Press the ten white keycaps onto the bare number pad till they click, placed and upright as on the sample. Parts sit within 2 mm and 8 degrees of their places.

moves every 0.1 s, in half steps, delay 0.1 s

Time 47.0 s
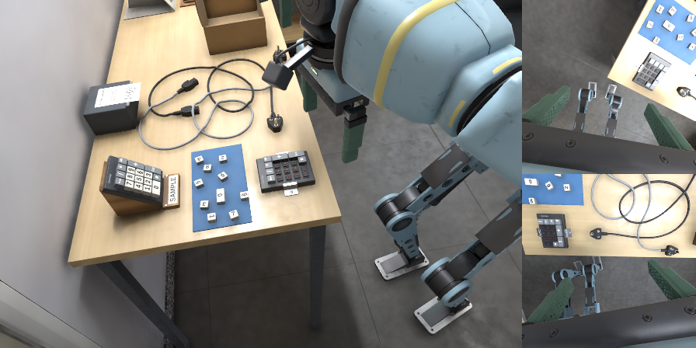C550 R495599437499600500462499593110e533550504 L514601351499600500461500592110e557558288

hold
B499500505
B495500518
B490500535
B485499550
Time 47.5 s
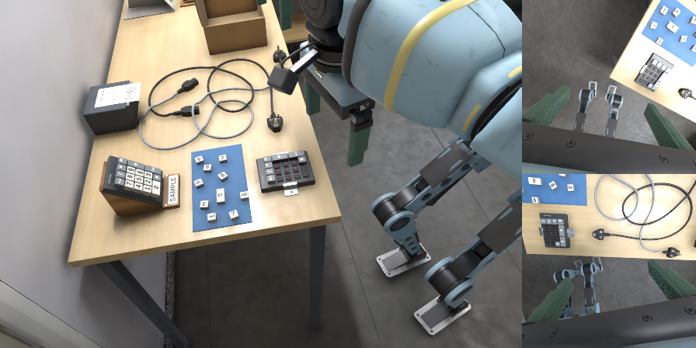C550 R494599431499600500458499591110e529550501 L518602346500600500457500590110e564558286

B482499561
B480499567
B480499568
B482499562
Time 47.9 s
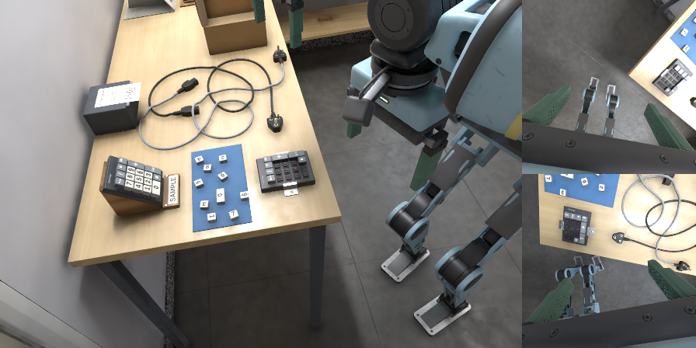C550 R496599415499600500443499582110e521550491 L534601334499600500442500582110e586558283

B485499552
B489499538
B494500521
hold
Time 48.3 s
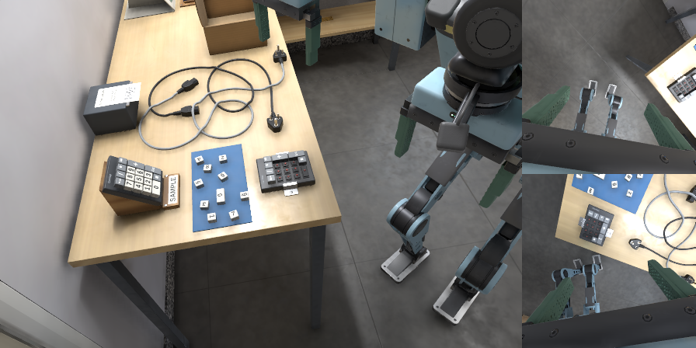C550 R500599401499600500432499573110e513550478 L549601327499600500431499573110e610558283

hold
hold
hold
hold
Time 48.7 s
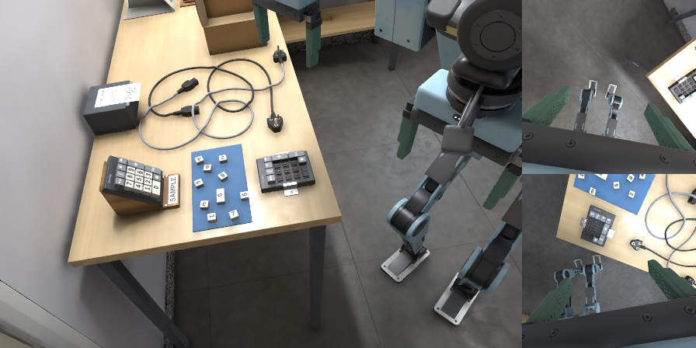C550 R500599400499600500432499573110e512550477 L549602326499600500431500573110e611558283

hold
hold
R496508500500508500460
R494520499500516500460
R488544497500530500460
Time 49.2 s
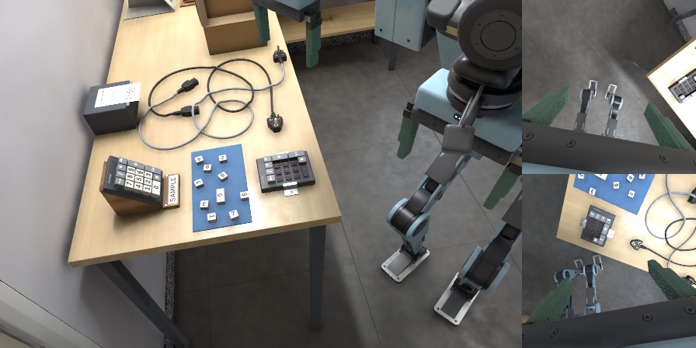C550 R500600400499600500435499576096e512550477 L549601326499600500431500573110e611558283

R481568496500542500460
R476592498501550498460
R474606497500554500466
R477606496500548500500
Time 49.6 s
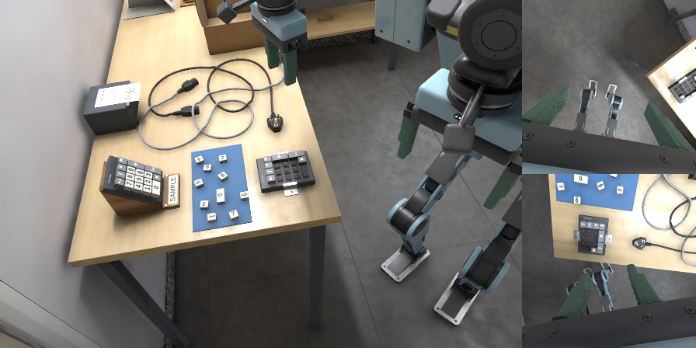C550 R496616400500600501462499592038e508553475 L549601326499600500431500573110e611558283

R481596496500538500500
R486570496500524500500
R492540498497512501500
R496516500
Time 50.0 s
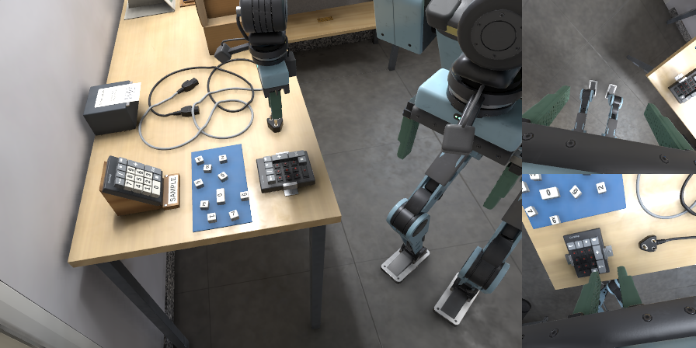C550 R492633399500600501484499599026e505555472 L549601326499600500431500573110e611558283

R500504500500500500500
R500500500
hold
R498500499
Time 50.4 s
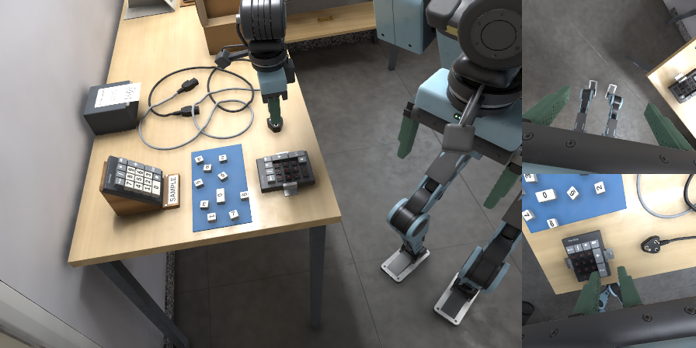C550 R492636399500600500486500599026e504556472 L549601326499600500431500573110e611558283

R493504489
R485512475
R469528454
R457542435
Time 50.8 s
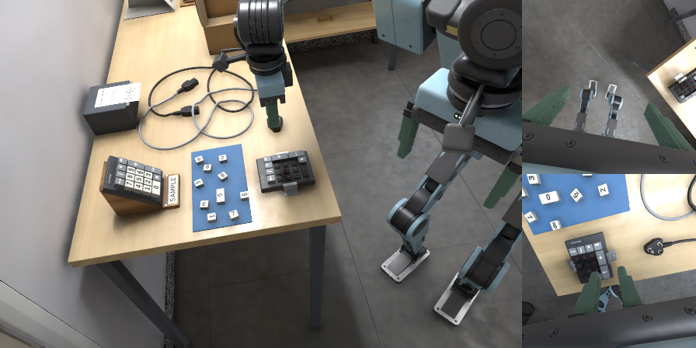C550 R490638395500600500486500599026e502555464 L549601326499600500431500573110e611558283

R449558421499500502500
R445568415
R450570420e459548407
R455564430499500502500e462564429
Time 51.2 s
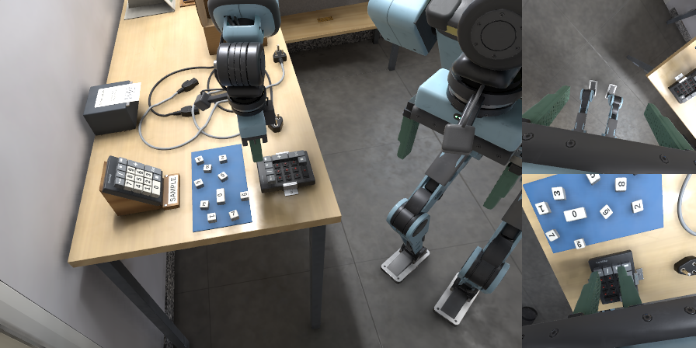C550 R479650379500600501486499599026e494559443 L549601326499600500431500573110e611558283

R467546453e473556459
R481526473e487532479
R491510488
hold
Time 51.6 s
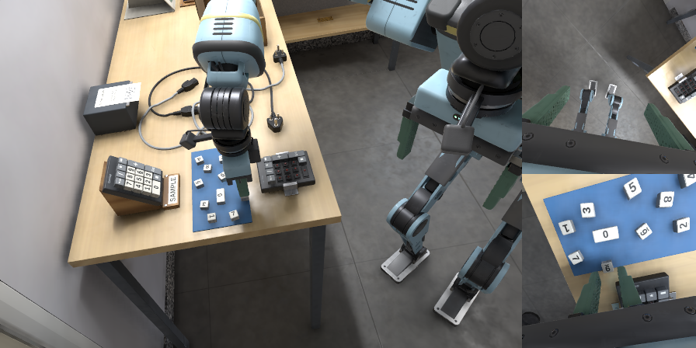C550 R474659370499600500486500599026e490567436 L549602326499600500431500573110e611558283

hold
hold
R501518503
R501534503
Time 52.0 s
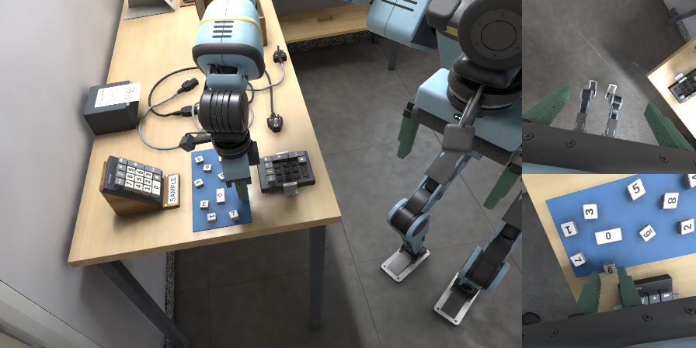C550 R473660369499600500486500599026e490568436 L549601326499600500431500573110e611558283

R501528503
R499510502500502500500
hold
R500500500
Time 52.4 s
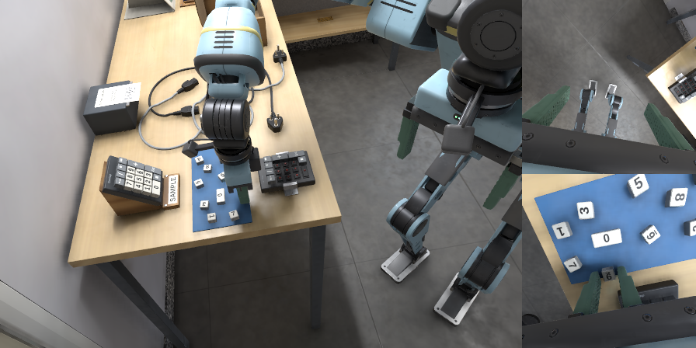C550 R473664370499600500486500599026e489569435 L549601326499600500431500573110e611558283

R500500500500500500474
hold
hold
hold
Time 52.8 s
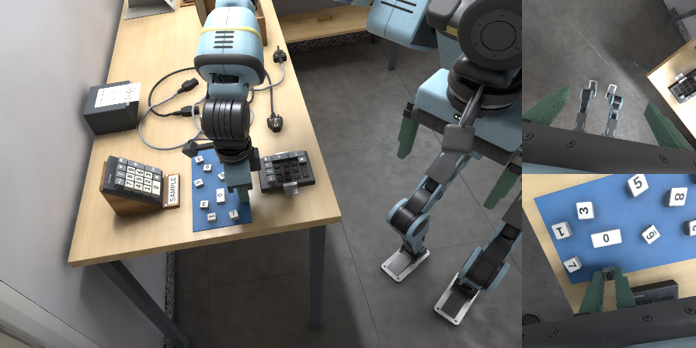C550 R473664370499600500486500599016e489569435 L549601326499600500431500573110e611558283

R501496498
R502480501500498500500
R503460502500492500500
R508452507500472500500
R512456512500450500500
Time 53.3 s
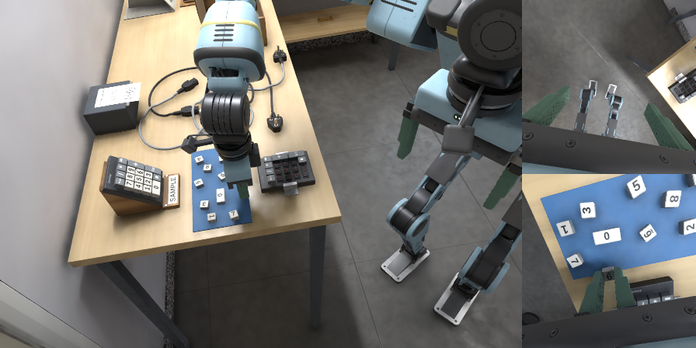C550 R474660370499600500484500599016e490567437 L549601326499600500431500573110e611558283

R517474515501426498500
R518492517501408498500
R519500518500400500500
R519500518500400500500
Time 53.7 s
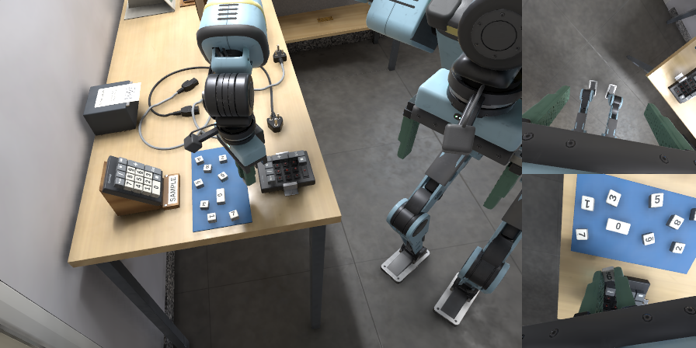C550 R477654373500600500437500578016e491567443 L549601326499600500431500573110e611558283

R519500518500400500500
R519502518500400500500
R519500518500400500500
R520500517500400500500
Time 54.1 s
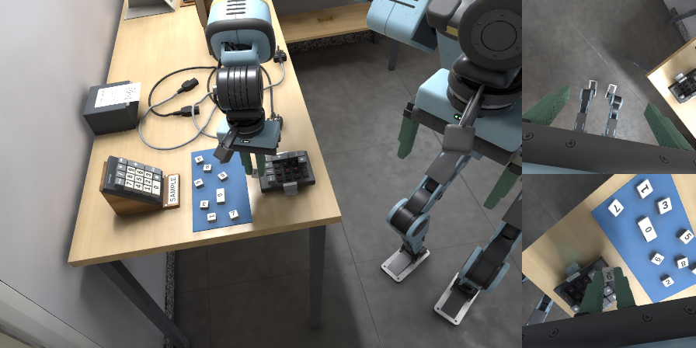C550 R482654377500600500400500505016e491569450 L549601326499600500431500573110e611558283

R520500517500400500500
R519500518500400500500
R519500518500400500500e500516523
R521500519500398500500
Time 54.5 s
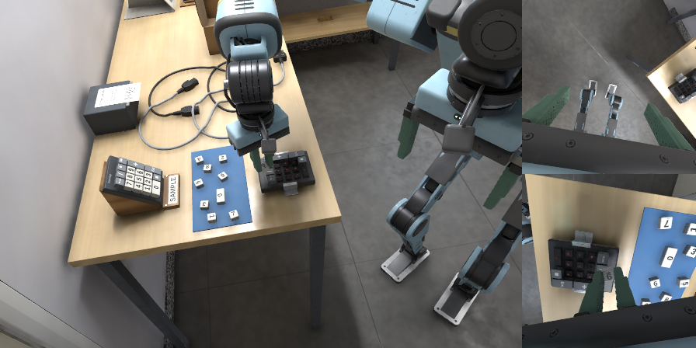C550 R485654381500600499418499443016e491571453 L549601326499600500431500573110e611558283

R519502518500398500500
R519502518500402500500
R518504517500414500500
R515508514500430500500
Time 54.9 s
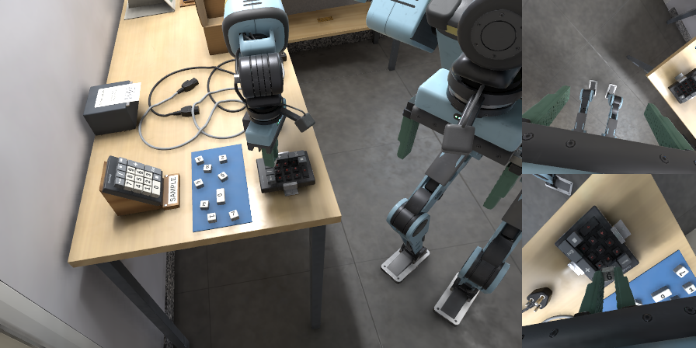C550 R490654385500600500478499403016e491573458 L549601326499600500431500573110e611558283

R511510509500456500500
R506510506500480500500
R502508504500492500500
hold
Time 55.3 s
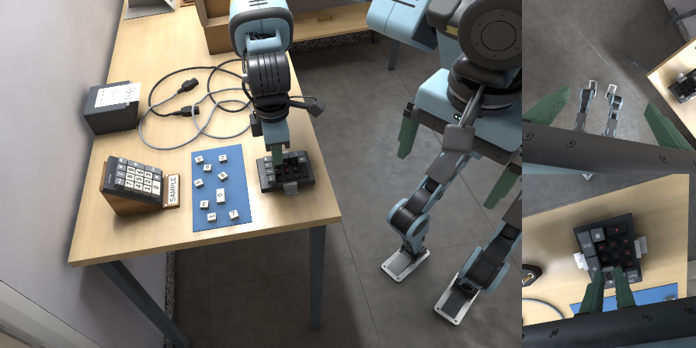C550 R492656387500600499513500401016e492575460 L549601326499600500431500573110e611558283

R500500500
hold
R500500500
R500508500
R500518500
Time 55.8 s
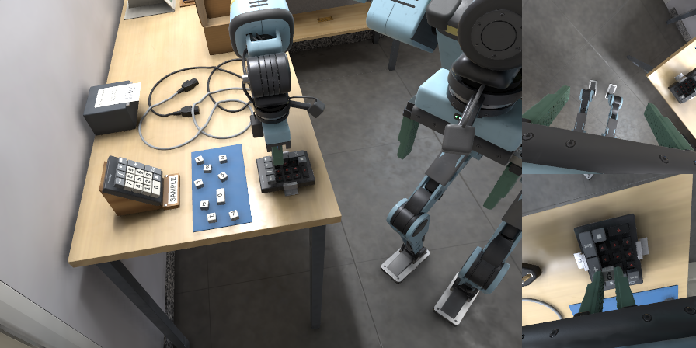C550 R492657387500600499514500401016e491575460 L549601326499600500431500573110e611558283

R497518501
R496510502
R496506502
R499506502
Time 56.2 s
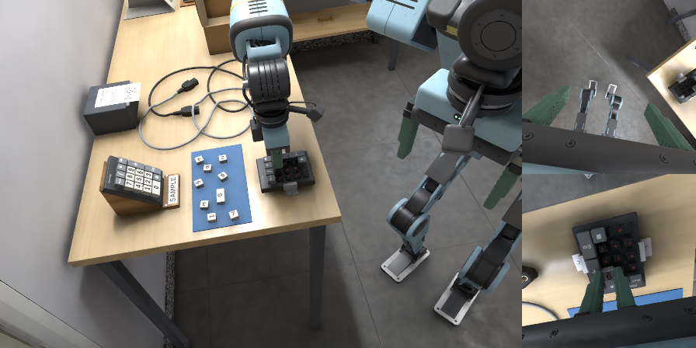C550 R492659387500600500514500401016e491576460 L549601326499600500431500573110e611558283

R500506500
hold
hold
R500500500500500500510
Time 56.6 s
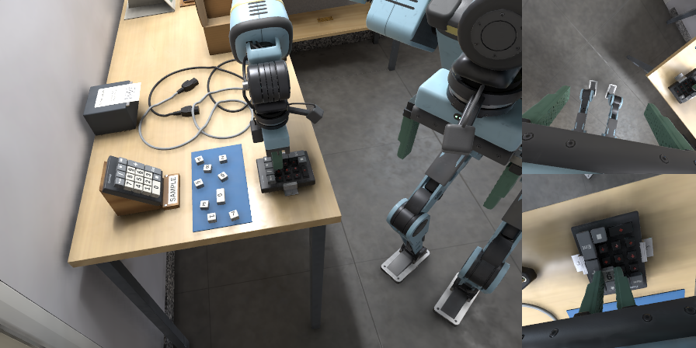C550 R492660387500600500514500401016e491576460 L549601326499600500431500573110e611558283

hold
hold
hold
R501498498
R500494496
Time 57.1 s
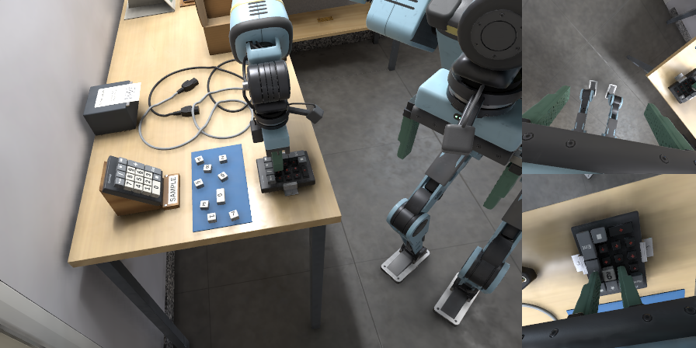C550 R492660387500600500514500401026e491576460 L549601326499600500431500573110e611558283

R502488489
R503492483
R503502479e494498478
R502512485e494506483
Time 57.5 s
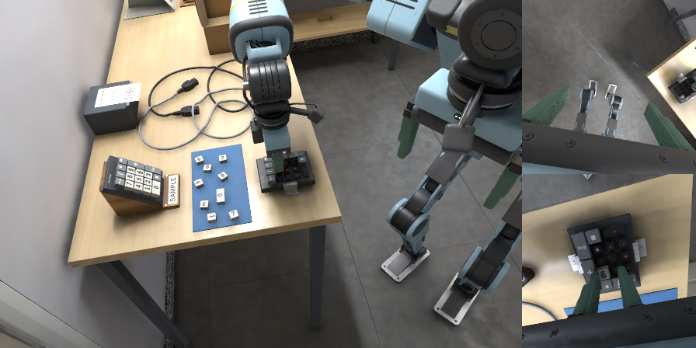C550 R492658385500600500514500401026e491575458 L549601326499600500431500573110e611558283

R501518494
R501522498
R500532500
R499534502
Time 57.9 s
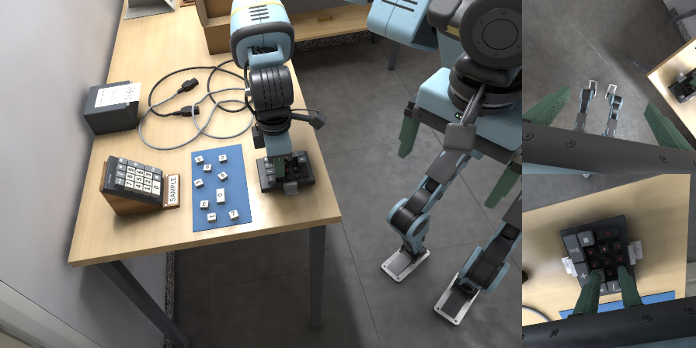C550 R493660383499600500514500401027e490575454 L549601327499600500431500573110e611558283

hold
hold
hold
R500506500
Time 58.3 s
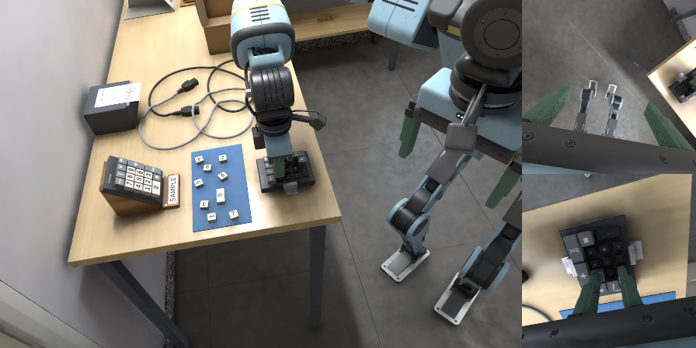C550 R492660383499600501514501401027e490575454 L549601327499600500431500573110e611558283

R497482501497504498500
R482468503496526500500
R464466507497552501500
R440482511498578499500
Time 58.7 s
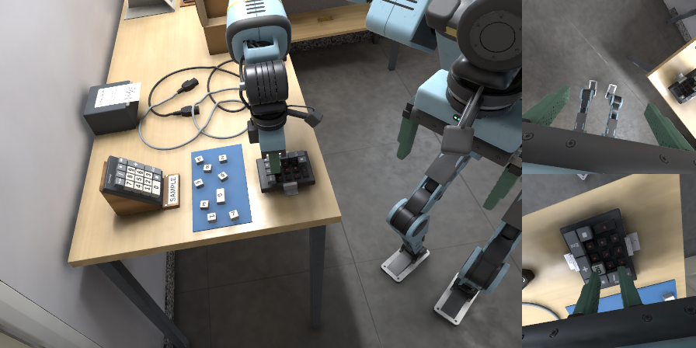C550 R490656384499600500501500400026e491574456 L549601326499600500431500573110e611558283

R425494514500598500500e500510512
R417500516500608500500e499510506
R418500514500610500500
R418498514500610500500
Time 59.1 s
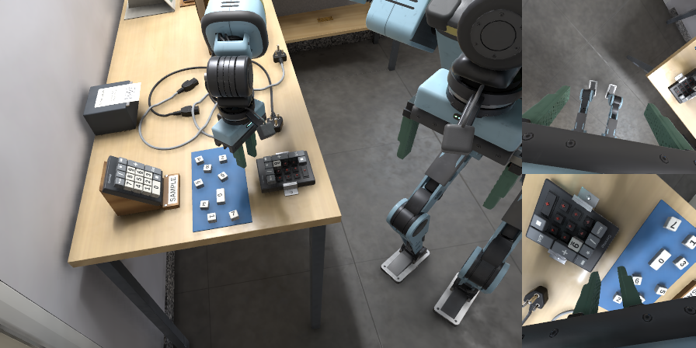C550 R473655387500600500434500425026e491575459 L549601326499600500431500573110e611558283

R419500513500606500500
R423510513500594500500
R436518511499576502500
R456522509499548502500
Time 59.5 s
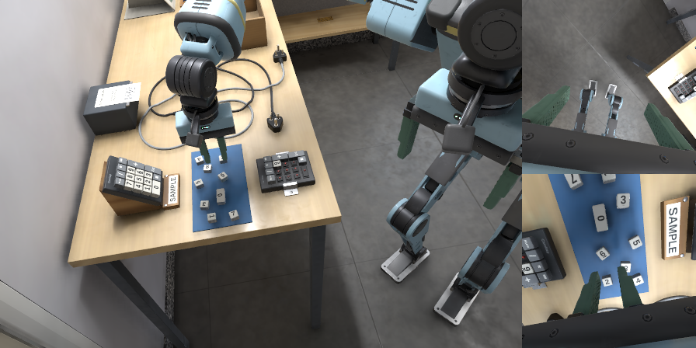C550 R455656390500600500400500496026e490575455 L549601326499600500431500573110e611558283

R474520505502522501500
R488512500502506501500
hold
R500500500
